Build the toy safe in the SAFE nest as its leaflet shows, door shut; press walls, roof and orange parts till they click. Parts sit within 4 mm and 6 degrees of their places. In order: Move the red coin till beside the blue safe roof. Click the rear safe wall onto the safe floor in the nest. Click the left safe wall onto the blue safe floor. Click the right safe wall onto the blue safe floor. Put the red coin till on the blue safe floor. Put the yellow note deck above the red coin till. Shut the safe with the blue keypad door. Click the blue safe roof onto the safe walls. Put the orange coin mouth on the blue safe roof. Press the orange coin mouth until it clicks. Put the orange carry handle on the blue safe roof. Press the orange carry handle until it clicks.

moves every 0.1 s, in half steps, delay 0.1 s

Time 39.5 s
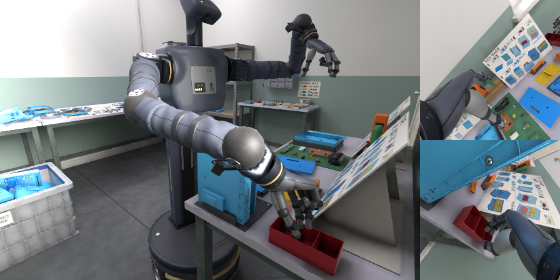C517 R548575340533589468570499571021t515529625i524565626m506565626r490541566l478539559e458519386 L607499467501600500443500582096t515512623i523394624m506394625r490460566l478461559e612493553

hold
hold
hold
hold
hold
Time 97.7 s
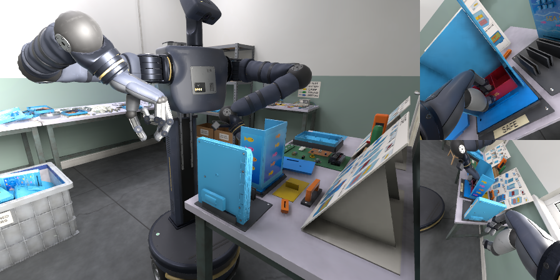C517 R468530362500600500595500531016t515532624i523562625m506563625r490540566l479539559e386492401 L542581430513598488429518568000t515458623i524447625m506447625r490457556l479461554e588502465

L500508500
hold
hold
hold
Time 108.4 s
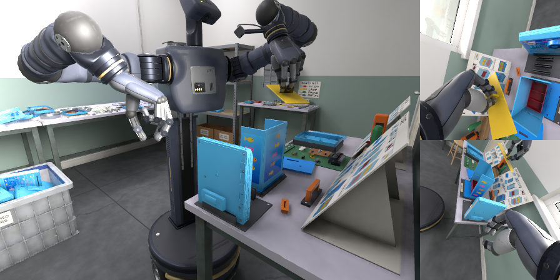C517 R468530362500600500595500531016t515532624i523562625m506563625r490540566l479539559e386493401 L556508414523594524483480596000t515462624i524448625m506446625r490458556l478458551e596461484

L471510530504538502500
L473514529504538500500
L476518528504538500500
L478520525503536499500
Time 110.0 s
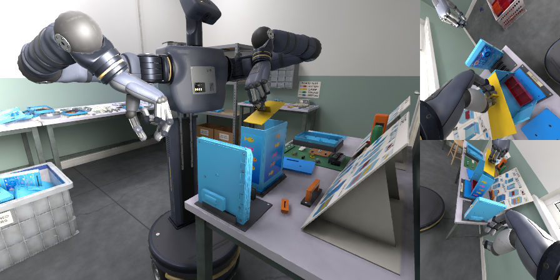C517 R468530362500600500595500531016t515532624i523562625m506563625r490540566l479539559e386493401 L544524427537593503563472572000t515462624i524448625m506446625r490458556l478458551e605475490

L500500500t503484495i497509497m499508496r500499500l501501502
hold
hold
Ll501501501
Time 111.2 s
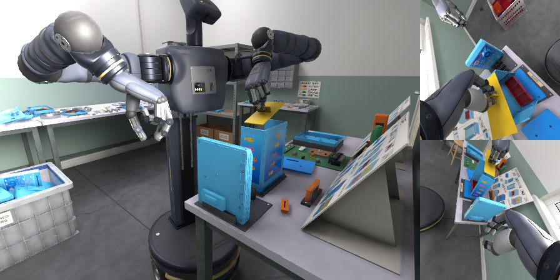C517 R468530362500600500595500531016t515532624i523562625m506563625r490540566l479539559e386493401 L544525426537593502563473573000t515462624i524447626m506446625r490457556l479461553e605475490

L503568499e503530495
L501574498e505532496
L501574498
L503570499496500503500
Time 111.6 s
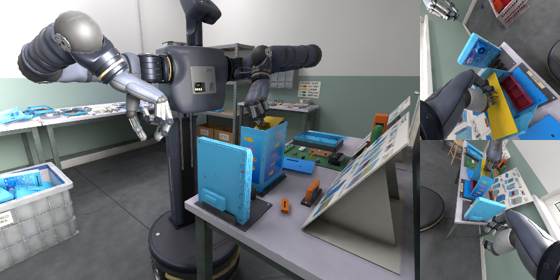C517 R468530362500600500595500531016t515532624i523562625m506563625r490540566l479539559e386493401 L544541426537593501562474574000t515462624i524447626m506446625r490457556l479461553e606484489

L504562500493500505500
L505550503492500507500
L504538505491500509500
L504520502
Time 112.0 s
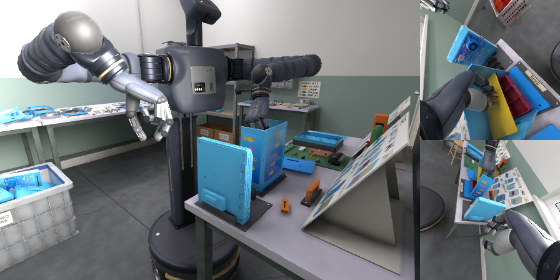C517 R468530362500600500595500531016t515532624i523562625m506563625r490540566l479539559e386493401 L545553426534594498563479575000t515462624i524447626m506446625r490457556l479461553e608491491

L502506501496500503500
hold
hold
hold
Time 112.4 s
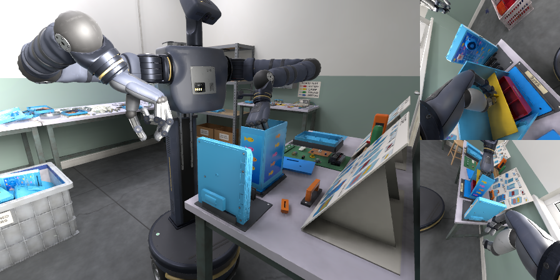C517 R468530362500600500595500531016t515532624i523562625m506563625r490540566l479539559e386493401 L545555426532595495563483576000t515462624i524447626m506446625r490457556l479461553e609494493

L502502501496500503500
L502506501493500505500
L504508502491500509500
L504508502491500509500
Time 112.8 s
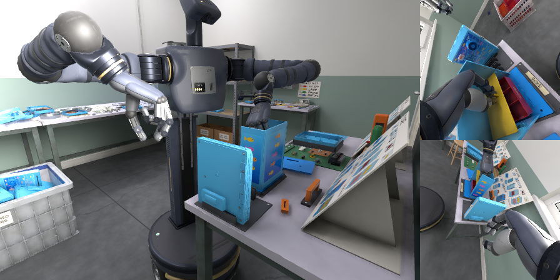C517 R468530362500600500595500531016t515532624i523562625m506563625r490540566l479539559e386493401 L545556426529595491564487576000t515462624i524447626m506446625r490457556l479461553e610495495

L505510503492500507500
L504508500492500507500
hold
hold
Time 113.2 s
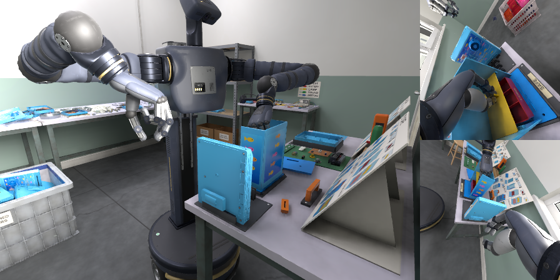C517 R468530362500600500595500531016t515532624i523562625m506563625r490540566l479539559e386493401 L546558426524596486564496577000t515462624i524447626m506446625r490457556l479461553e612499500

L499500502
hold
hold
hold
L502502501496500503500
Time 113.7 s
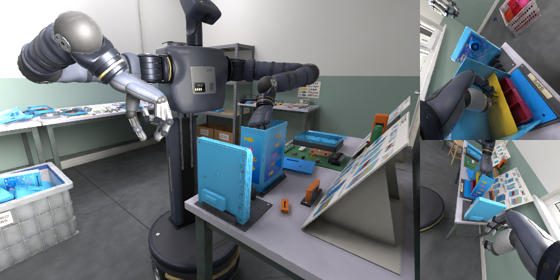C517 R468530362500600500595500531016t515532624i523562625m506563625r490540566l479539559e386493401 L546558426524596486564496577000t515462624i524447626m506446625r490457556l479461553e612499501

L502506501495500504500
L504508502494500506500
L504510502494500506500
L504508502493502505500
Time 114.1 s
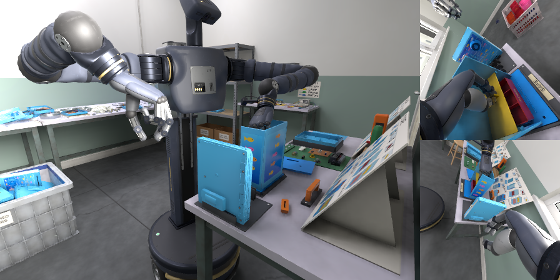C517 R468530362500600500595500531016t515532624i523562625m506563625r490540566l479539559e386493401 L546560426520596482564500577000t515462624i524447626m506446625r490457556l479461553e613501503

L501508503494502506500
L501504503496500503500
hold
L500500500
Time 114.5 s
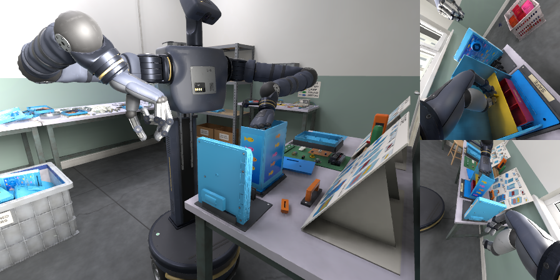C517 R468530362500600500595500531016t515532624i523562625m506563625r490540566l479539559e386493401 L546561426518596479565505576000t515462624i524447626m506446625r490457556l479461553e613503506

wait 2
Lt502488496i498507497m500506497l500501501
Lt501496499i499502499m500502499
Lt500501500i500499500m500499500l500499500
Lt500502500i500498500m500498500l500499499
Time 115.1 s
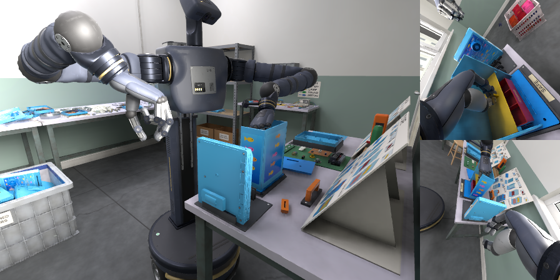C517 R468530362500600500595500531016t515532624i523562625m506563625r490540566l479539559e386493401 L546561426518596479565505576001t515462624i523447626m507446625r490457556l479461554e613504506

Lt500503500i500497500m500497500
Lt500504500i500496500m500496500
Lt500506500i500491500m500493500r500502503l500500502
Lt500504500r500501503
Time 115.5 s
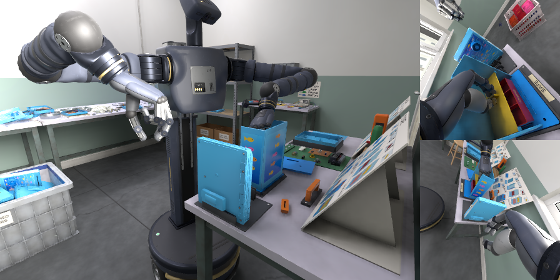C517 R468530362500600500595500531016t515532624i523562625m506563625r490540566l479539559e386493401 L546561426518596479565505576008t515466625i524443626m506442625r490457556l478460553e613504506

Li500496500r500502506l500499504
Lr500501504l500500503
L500498500
L500482500r500500502l500500502
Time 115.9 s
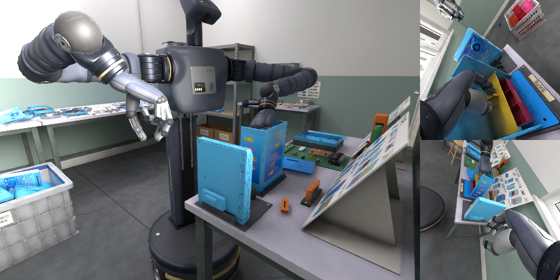C517 R468530362500600500595500531016t515532624i523562625m506563625r490540566l479539559e386493401 L546561426518596479565505576018t515470625i524437626m506437625r490459562l478460557e613504506

L500464500l501500501e503474499
L500450500r500500502l501500501e504460500
L498440499r500500502
L495424488504500502500l500501501
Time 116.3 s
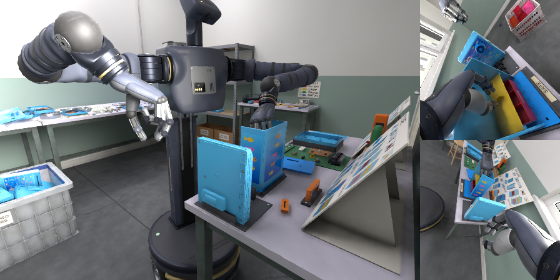C517 R468530362500600500595500531016t515532624i523562625m506563625r490540566l479539559e386493401 L546554426518596479565505576018t515470625i524437626m506437625r490459564l479460559e614499506

L487414477504500505500
L476416460506500506500
L467426444508502506500
L454444428510502507500
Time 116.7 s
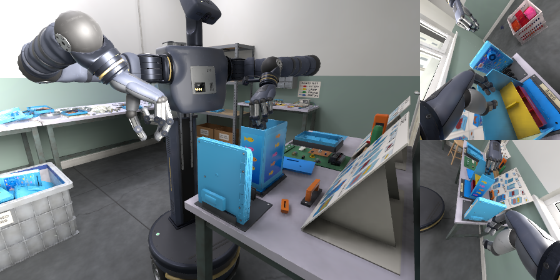C517 R468530363500600500595500531016t515532624i523562625m506563625r490540566l479539559e386493401 L544538422516597481564504576018t515470625i524437626m506437625r490459565l478461560e612489501

L446464419510500507500e453474409
L439482415510500507500e445482407
L437494414508502506500
L435504418505502507500
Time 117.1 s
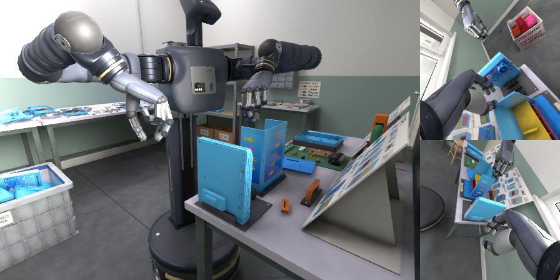C517 R468530362500600500595500531016t515532624i523562625m506563625r490540566l479539559e386493401 L532529405510599489565502576018t515470625i524437626m506437625r490459565l478461560e603483482

L437510419505500507500
L437512419507500508500
L438512422508500506500e421514431
L450512437508500506500e434512449
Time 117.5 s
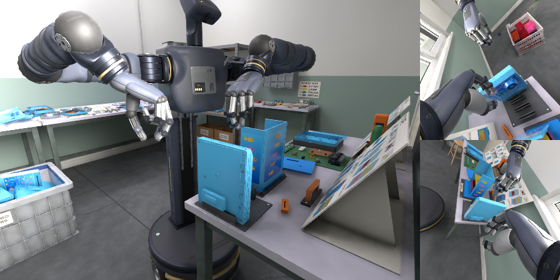C517 R468530362500600500595500531016t515532624i523562625m506563625r490540566l479539559e386493401 L518530388505600495566501575018t515470625i524437626m506437625r490459565l478461560e588486465

L465510454505502507500e451512465
L485508476e475512482
L497504494499500502500
L502500501
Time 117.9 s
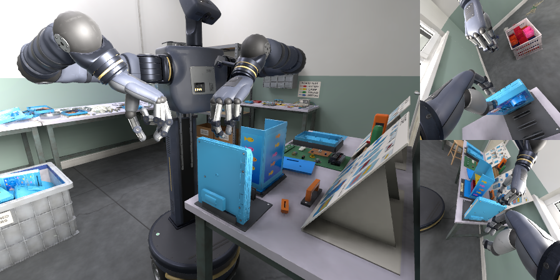C517 R468530362500600500595500531016t515532624i523562625m506563625r490540566l479539559e386493401 L510533378500600500566500575018t515470625i524437626m506437625r490459565l478461560e577488457

hold
hold
hold
hold
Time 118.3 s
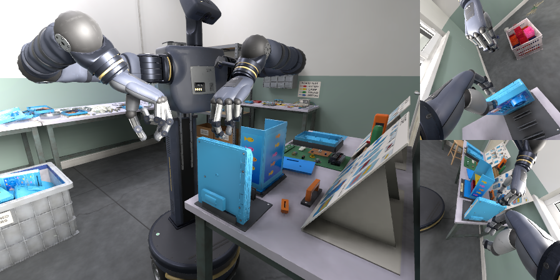C517 R468530362500600500595500531016t515532624i523562625m506563625r490540566l479539559e386493401 L510533378500600500566500575018t515470625i524437626m506437625r490459565l478461560e577488457

hold
hold
Lt500507500i500492500m500492500
Lt500514500i500486500m500486500
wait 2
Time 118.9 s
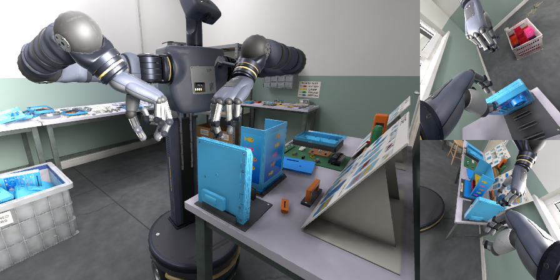C517 R468530362500600500595500531016t515532624i523562625m506563625r490540566l479539559e386493401 L510533378500600500566500575032t515477625i524429626m506429625r490459565l478461560e577488457

hold
hold
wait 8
L499510502
L499528502
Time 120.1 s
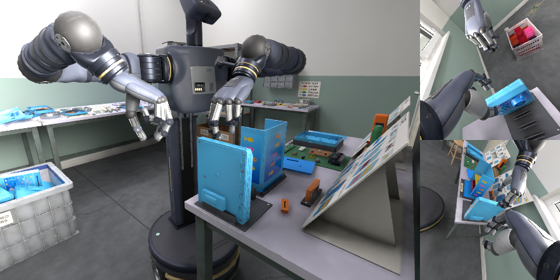C517 R468530362500600500595500531016t515532624i523562625m506563625r490540566l479539559e386493401 L510533378500600500566500575046t515484625i524423626m506423625r490459565l478461560e577488457

L499544502
L501552503
L501550503
L499538502
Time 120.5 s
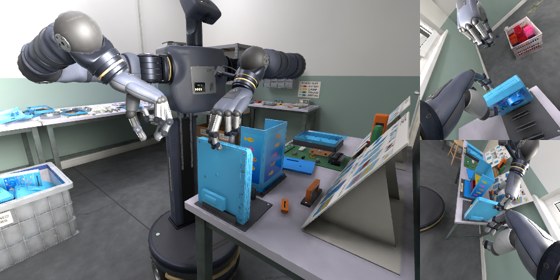C517 R468530362500600500595500531016t515532624i523562625m506563625r490540566l479539559e386493401 L510541378500600500566500575046t515484625i524423626m506423625r490459565l478461560e577493457

L500524500
hold
hold
hold
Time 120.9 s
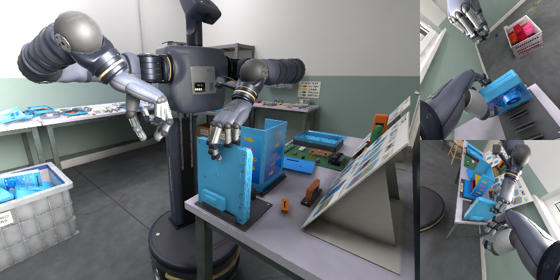C517 R468530362500600500595500531016t515532624i523562625m506563625r490540566l479539559e386493401 L510546378500600500566500575046t515484625i524423626m506423625r490459565l478461560e577496457

hold
Lt500495500i500506500m500504500
Lt500494500m500505500
Lt500494500i500507500m500505500
Lt500495500i500507500m500505500
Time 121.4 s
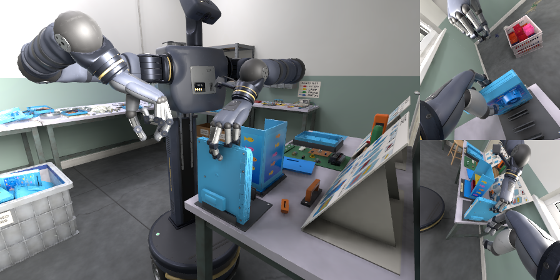C517 R468530362500600500595500531016t515532624i523562625m506563625r490540566l479539559e386493401 L510546378500600500566500575037t515479625i524428626m506427625r490459565l478461560e577496457

Lt500496500i500507500m500505500
Lt500495500i500507499m500505500
Lt500495500m500505500
Lt500500499i500502499m500505500
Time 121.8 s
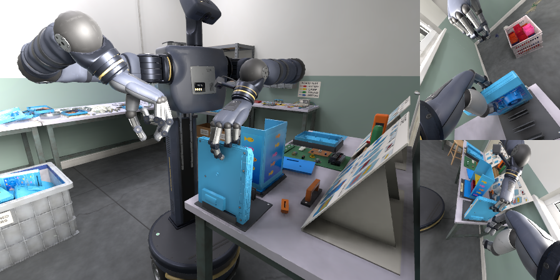C517 R468530362500600500595500531016t515532624i523562625m506563625r490540566l479539559e386493401 L510546378500600500566500575026t515475625i524435626m506433625r490459565l478461560e577496457

Lt500500499m500502500
Lt501479494i499510497m499507497r500500499l501499499
Lt504461485i497518494m499514493r500500497l501500497
Lt506451475i496524490m499521489l501500497
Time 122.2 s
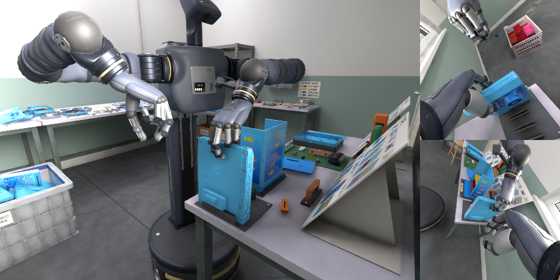C517 R468530362500600500595500531016t515532624i523562625m506563625r490540566l479539559e386493401 L510546378500600500566500575023t515474624i524436625m506435625r490459565l479461559e577496457

Lt506453476i496525489r500500497
L502488501t506455476r500500497l501500497
L500474500
Re499500502 L500454500r499500497l500500498e498470499
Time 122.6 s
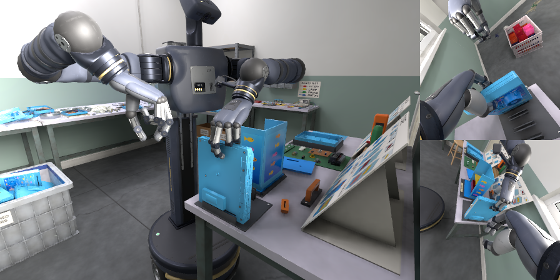C517 R468530362500600500595500531016t515532624i523562625m506563625r490540566l479539559e386493401 L510544378500600499566500575022t515472624i523436625m508435625r491459560l480461555e577495457

L499442502m498522488l500500498
L498446504500494500500r500499497
L497458505500488500500r500499498l500499498
L497470510500484500500
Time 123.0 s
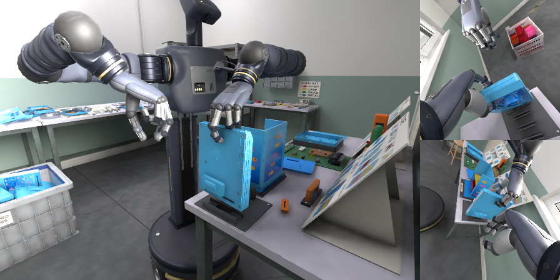C517 R468530362500600500595500531016t515532624i523562625m506563625r490540566l479539559e386493401 L510535378500600500564500577021t513472624i524437625m512435625r490459558l479461553e577490457

L493474517500480500500t509455476i496524490m493523488r500499499l500499499
L486476531500474500500
L479474548500470500500
L473476563500466500500t510454476r499499499l500499499e506446514
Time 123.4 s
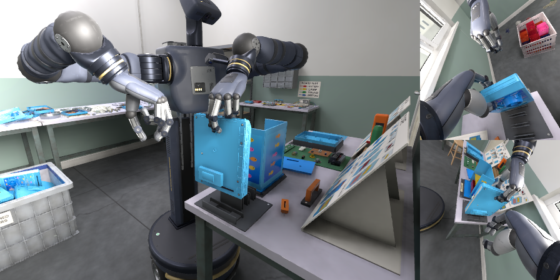C517 R468530362500600500595500531016t515532624i523562625m506563625r490540566l479539559e386493401 L508530383500600499550500586021t514472624i526437625m511435625r490458557l479460552e579484458

L472480574500462500500
L474484579500462500500
L476490583502462501500
L484496582502462501500
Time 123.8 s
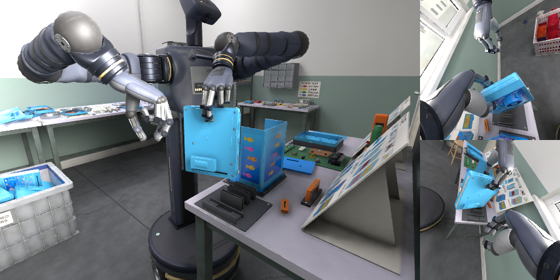C517 R468530362500600500595500531016t515532624i523562625m506563625r490540566l479539559e386493401 L502526399500600499526501597022t515473624i526437625m511435625r490457556l478459551e580474461

L491502581502462501500t509454475m494524487
L499506579503460499500e487470502
L508508574503460499500e487472502
L521512568501462498500m502519490e494480503
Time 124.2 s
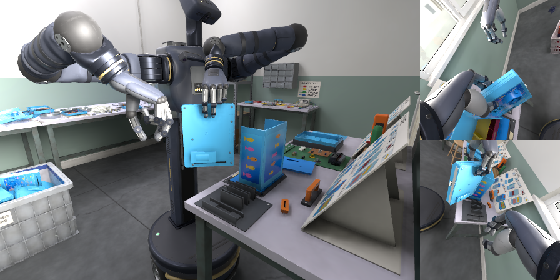C517 R468530362500600500595500531016t515532624i523562625m506563625r490540566l479539559e386493401 L501527416500600499498501600021t519473624i525436625m502438624r490457556l478459551e578467462

L531516562500462500500i495525489m503517492e500490504
L541518556502462501500e505494507
L549520549503460499500t503453475m500519490e511498508
L556522543503460499500e515502510
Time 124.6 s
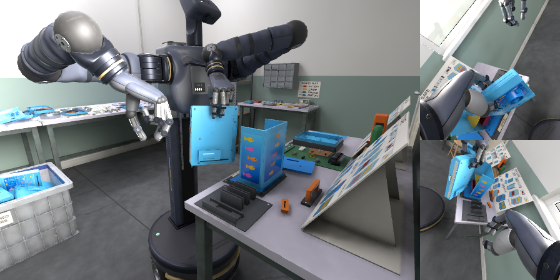C517 R468530362500600500595500531016t515532624i523562625m506563625r490540566l479539559e386492401 L508531428500600499470501595022t520474624i529437625m506437625r490457556l478459551e578464464

L560524536503462499500e522506514
L564526529502462501500i490523490m495522488e523508517
L566526526501462498500
L563522522501462498500
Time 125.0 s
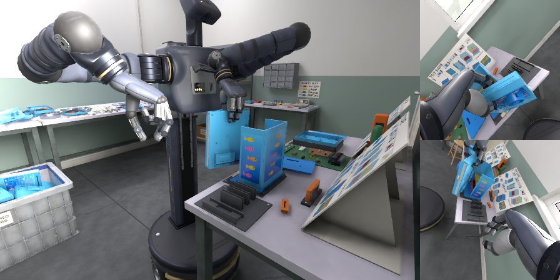C517 R468530362500600500595500531016t515532624i523562625m506563625r490540566l479539559e386493401 L521536435500600500444500583022t518473624i528437625m509436625r490457556l478459551e583466467

L557520517500464500500
L544516510500472500500i494525489m497521489
L534512504501482498500
L520508501
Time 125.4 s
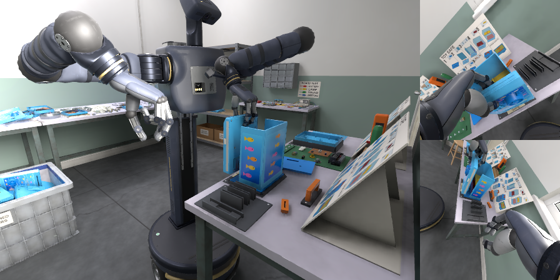C517 R468530362500600500595500531016t515532624i523562625m506563625r490540566l479539559e386493401 L532540439500600500427500568022t518473624i531438625m509436624r490457556l478459551e588468470

L506502501500498500500
hold
hold
Lt508453475m496523489l502503503
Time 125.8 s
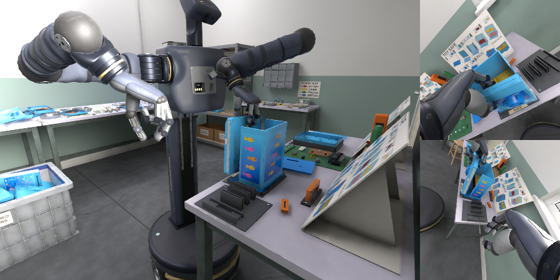C517 R468530362500600500595500531016t515532624i523562625m506563625r490540566l479539559e386493401 L533541439500600500425500567021t516473624i532439625m509435625r490457556l478459551e589469471

hold
hold
hold
hold
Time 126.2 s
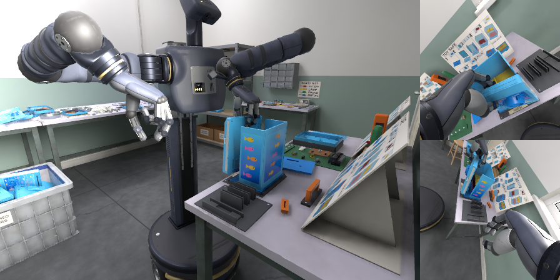C517 R468530362500600500595500531016t515532624i523562625m506563625r490540566l479539559e386493401 L533541439500600500425500567021t516473624i532439625m512435625r490457556l479462553e589469471

Lm493523488
hold
hold
hold
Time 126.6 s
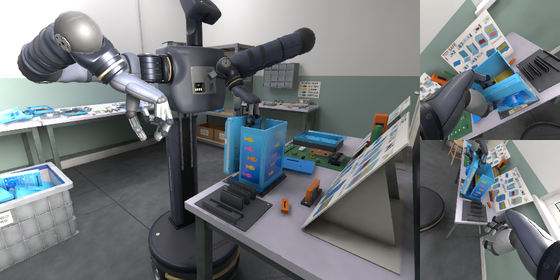C517 R468530362500600500595500531016t515532624i523562625m506563625r490540566l479539559e386493401 L533541439500600500426500567022t516473624i532439625m508435625r490457556l479462553e589469471

L503498499500496500500
L506500497503492499500
L506502497503492499500
L506502497503492499500
